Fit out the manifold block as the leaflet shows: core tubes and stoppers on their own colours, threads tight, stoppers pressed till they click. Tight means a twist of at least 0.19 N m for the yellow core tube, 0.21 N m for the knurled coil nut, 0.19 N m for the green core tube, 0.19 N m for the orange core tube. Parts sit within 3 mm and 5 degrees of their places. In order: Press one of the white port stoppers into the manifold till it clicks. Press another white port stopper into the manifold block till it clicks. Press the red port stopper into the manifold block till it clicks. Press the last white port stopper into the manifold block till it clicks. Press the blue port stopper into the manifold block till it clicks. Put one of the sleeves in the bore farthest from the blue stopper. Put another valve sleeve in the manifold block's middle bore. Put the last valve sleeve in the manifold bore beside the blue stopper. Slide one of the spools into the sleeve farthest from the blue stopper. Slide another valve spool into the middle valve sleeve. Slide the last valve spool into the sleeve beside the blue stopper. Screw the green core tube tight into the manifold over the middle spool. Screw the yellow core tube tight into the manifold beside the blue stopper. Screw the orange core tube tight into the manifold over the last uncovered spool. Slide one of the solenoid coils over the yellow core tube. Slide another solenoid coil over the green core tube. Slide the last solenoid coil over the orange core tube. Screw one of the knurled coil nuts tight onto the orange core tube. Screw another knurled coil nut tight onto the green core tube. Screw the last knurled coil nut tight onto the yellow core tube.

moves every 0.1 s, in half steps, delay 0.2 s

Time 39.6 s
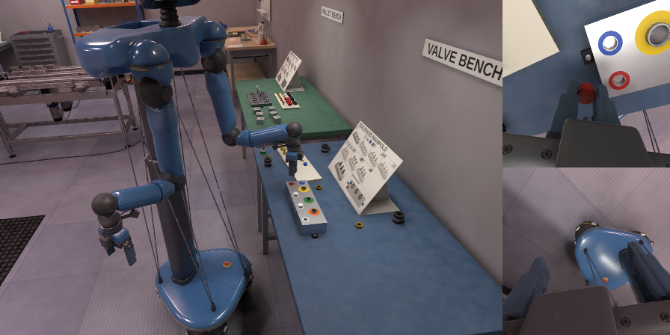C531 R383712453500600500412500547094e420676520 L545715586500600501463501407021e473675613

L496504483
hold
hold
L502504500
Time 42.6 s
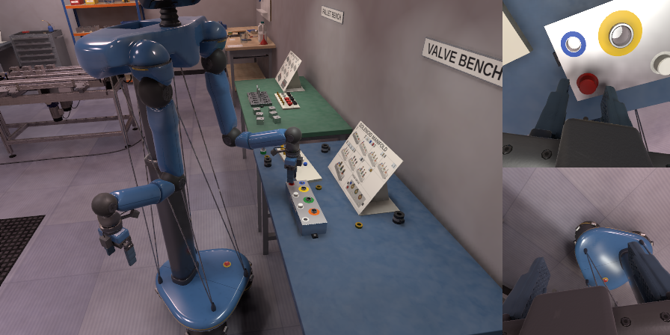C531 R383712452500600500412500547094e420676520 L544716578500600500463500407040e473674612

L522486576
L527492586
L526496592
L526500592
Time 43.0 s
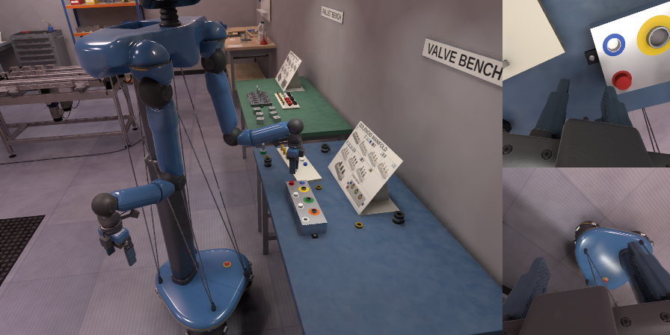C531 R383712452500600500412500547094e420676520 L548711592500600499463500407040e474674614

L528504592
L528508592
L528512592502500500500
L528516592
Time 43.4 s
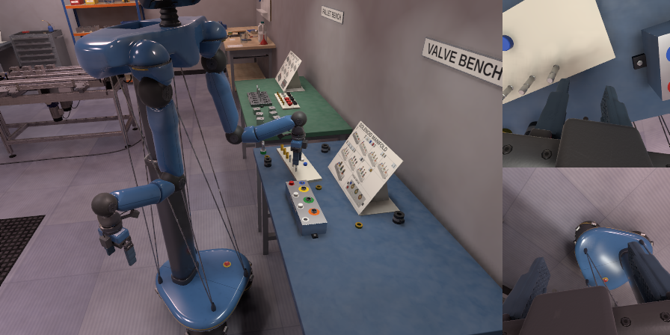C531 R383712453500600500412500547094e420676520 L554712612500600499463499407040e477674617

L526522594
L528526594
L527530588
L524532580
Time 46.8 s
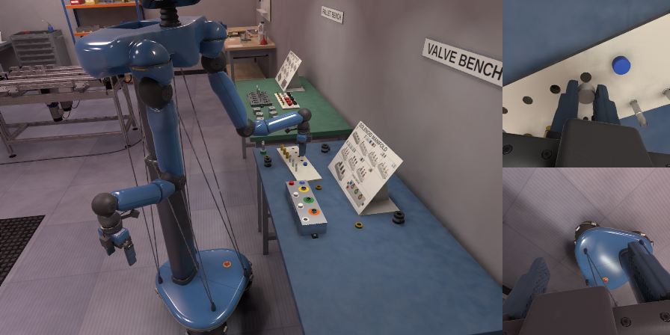C531 R383712452500600500412500547094e420676520 L566723651500600500463500407021e490670628

L500494488
L497486473
L492480453
L490478434
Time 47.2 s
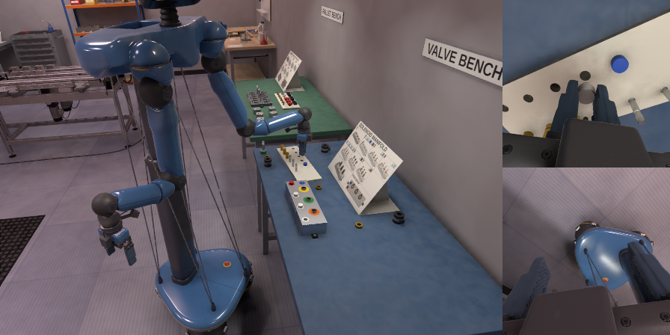C531 R384712453500600500412500547094e420676520 L566722650500600500463500407021e489670628

L490478420
L489480414
L488484410
L488488410
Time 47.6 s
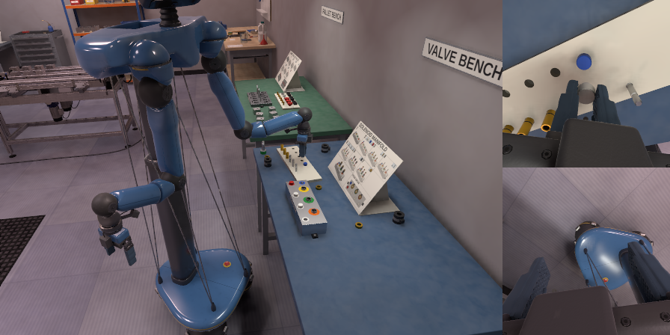C531 R383712453500600500412500547094e420676520 L564717636500600501463501407021e486672623

L488494410
L489496410
L489500410
L489502410
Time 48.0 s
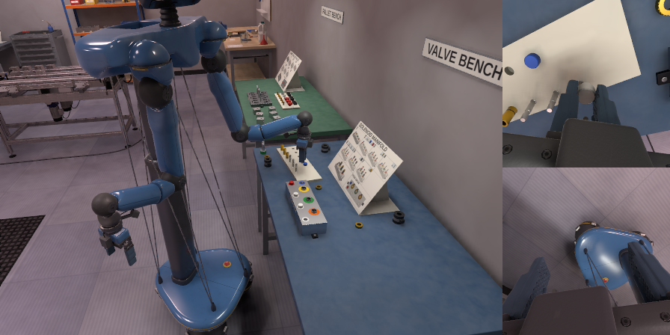C531 R383712453500600500412500547094e420676520 L561715616500600501463501407021e483673618

L487504412
L489506412
L490508418
L491506428
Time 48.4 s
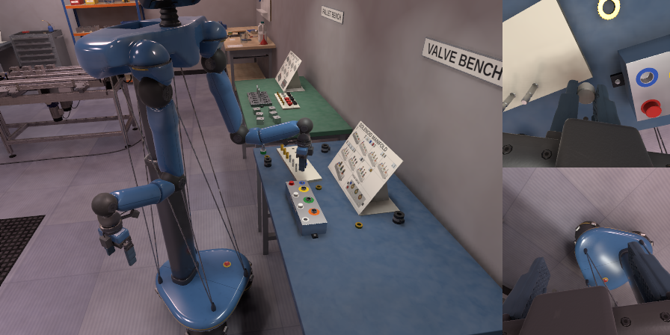C531 R383712452500600500412500547094e420676520 L559715596500600501463501407021e483673613

L493506447
L494506467
L498502486
L501500496
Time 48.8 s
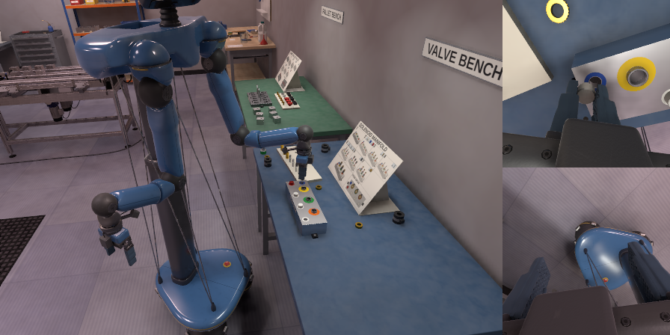C531 R383712452500600500412500547094e420676520 L557717581500600501463501407021e484672609

hold
hold
L500492488
L498484471
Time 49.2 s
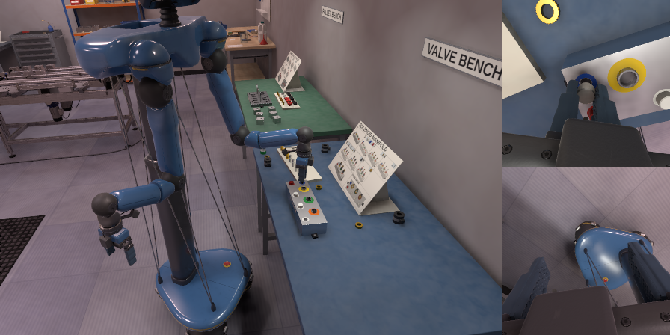C531 R383712453500600500412500547094e420676520 L557717579500600500463500407021e484672608

L497480449
L495478429
L493480414
L494482406
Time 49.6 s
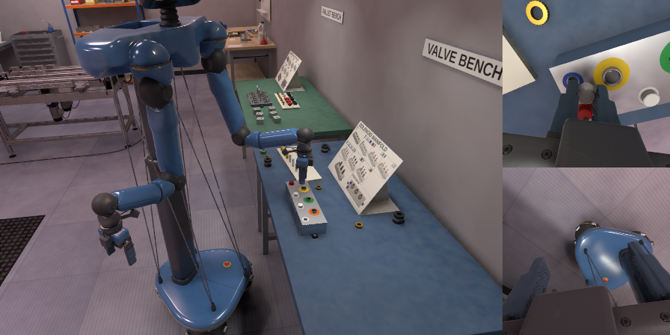C531 R383712453500600500412500547094e420676520 L556714572500600500463500407021e485671606

L494484402
L492488402
L492494402
L492498402
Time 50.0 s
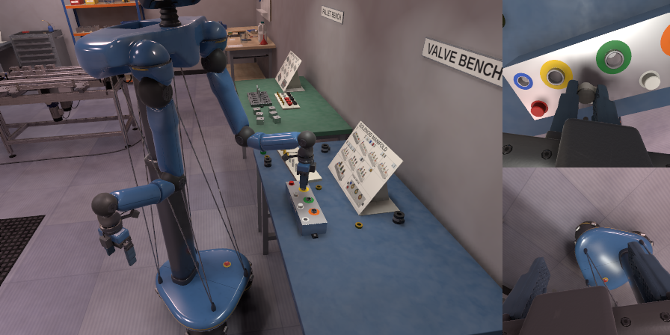C531 R383712452500600500412500547094e420676520 L555711552500600501463501407021e491667596

L494506402
L494514404
L493520412
L494522423
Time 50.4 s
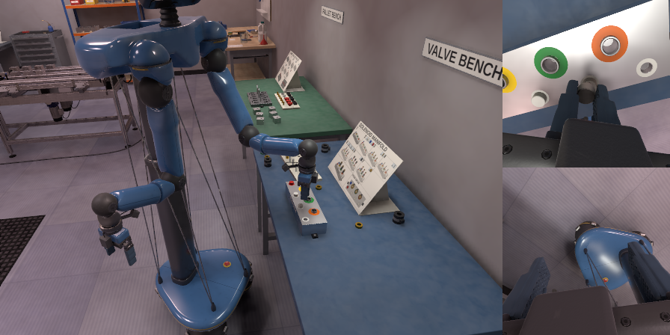C531 R383712453500600500412500547094e420676520 L553711530500600501463501407021e495661584

L495522443
L498520466
L500512484
hold
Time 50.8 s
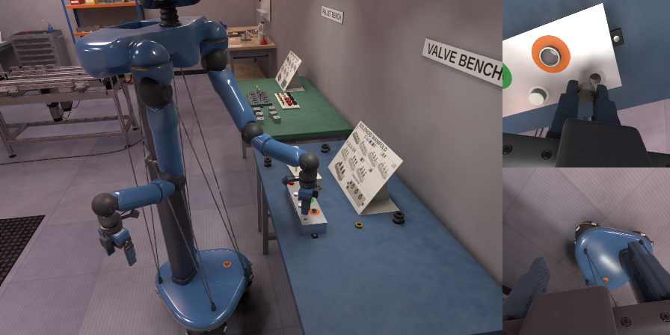C531 R383712452500600500412500547094e420676520 L552715513500600501463501407021e499652573

L500500502
hold
hold
L500506502
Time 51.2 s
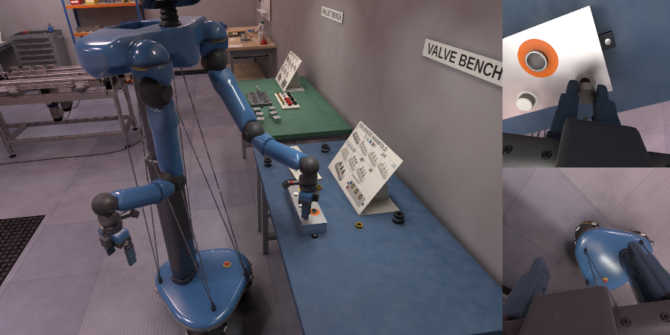C531 R383712453500600500412500547094e420676520 L552717511500600500463500407021e500651571

L501512504
L501514504
L500514500
L500518500
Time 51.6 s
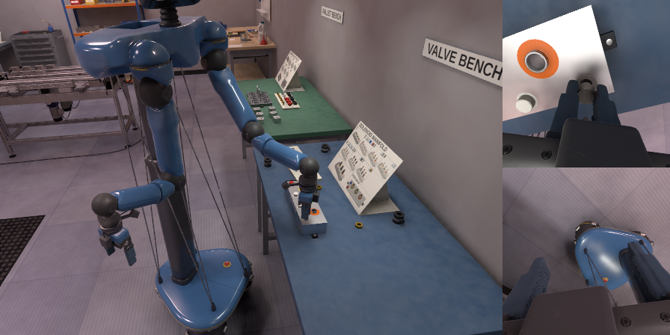C531 R383712452500600500412500547094e420676520 L552718512500600500463500407021e500651571

L500520502
L500516500
L500518502
hold
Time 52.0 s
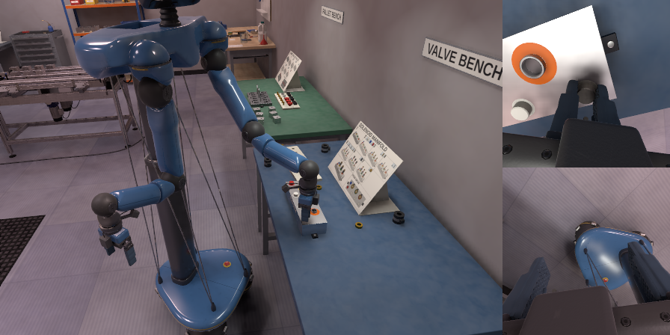C531 R383712452500600500412500547094e420676520 L552722511500600500463500407021e500650571

hold
L500510502
L500504502
L500502502
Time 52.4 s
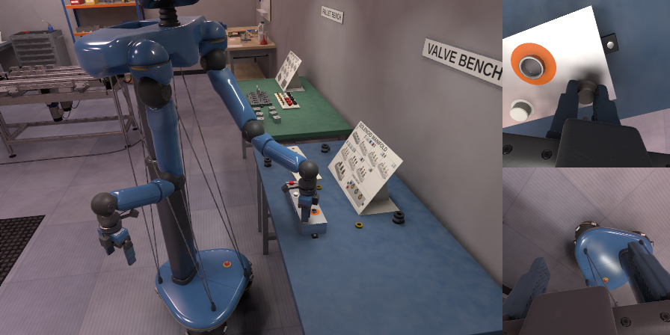C531 R383712453500600500412500547094e420676520 L552722511500600500463500407021e500650571

hold
hold
L500502502500500500519
hold
hold
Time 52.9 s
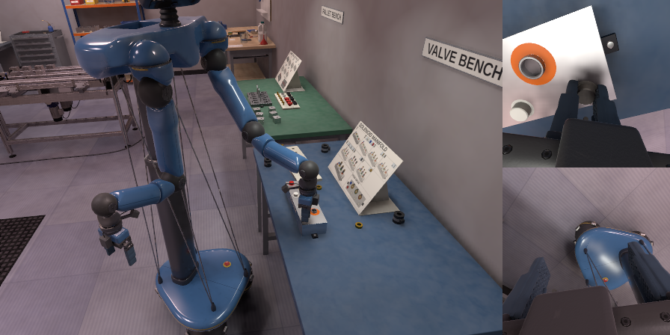C531 R383712453500600500412500547094e420676520 L552722511500600500463500407021e500650571

hold
hold
hold
L500488500
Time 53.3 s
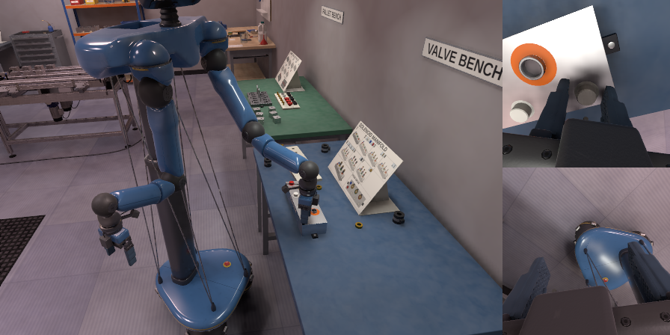C531 R384712452500600500412500547094e420676520 L552722512500600500463500407040e500651571

L500470500
L501456508
L503448521
L505452541
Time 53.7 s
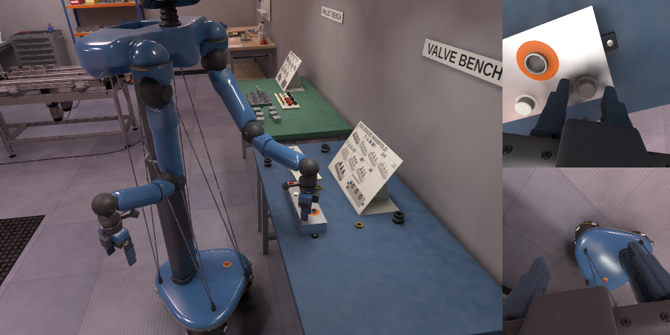C531 R383712452500600500412500547094e420676520 L552718512500600500463500407040e500651572

L508464564
L511476584
L512488596
L513498603
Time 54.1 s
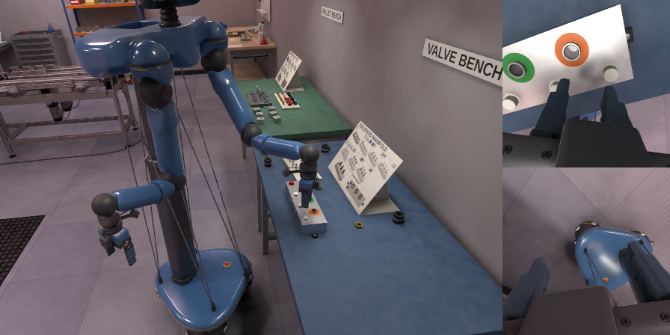C531 R383712452500600500412500547094e420676520 L553708522500600499463500407040e498656578

L513504604
L513506603
L513510603
L513514603
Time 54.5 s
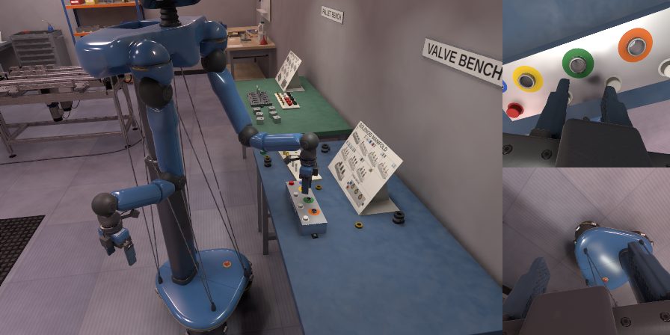C531 R383712453500600500412500547094e420676520 L556708545500600499463499407040e494664591

L513516603
L513518603
L513520603
L513520603
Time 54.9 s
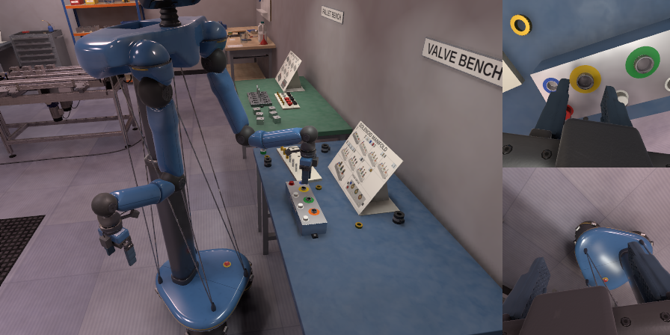C531 R383712452500600500412500547094e420676520 L559711568500600499463499407040e490669602

L513518603
L513518603
L513520603
L513522603
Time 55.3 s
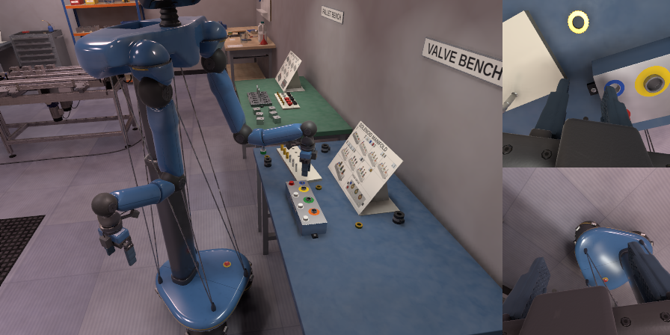C531 R383712453500600500412500547094e420676520 L562715591500600499463499407040e487671610

L515520601
L515518601
L513518603
L511516598
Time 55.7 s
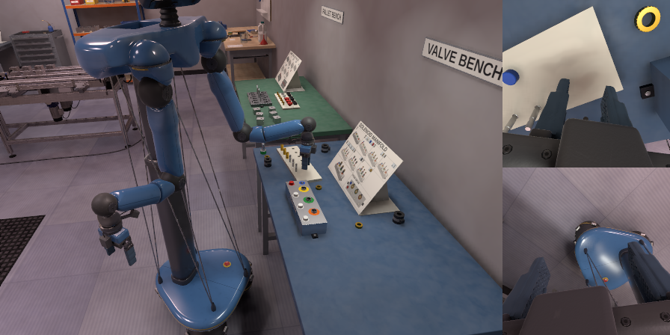C531 R383712453500600500412500547094e420676520 L565720613500600499463499407040e486672617

L511514588
L509512572
L508510549
L505506527
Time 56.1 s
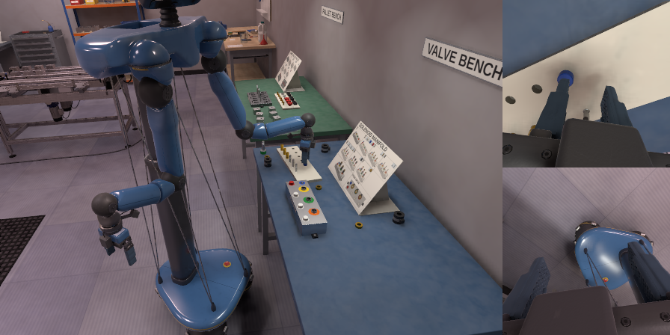C531 R383712453500600500412500547094e420676520 L568723634500600499463499407040e489671623

L501502508
hold
hold
hold
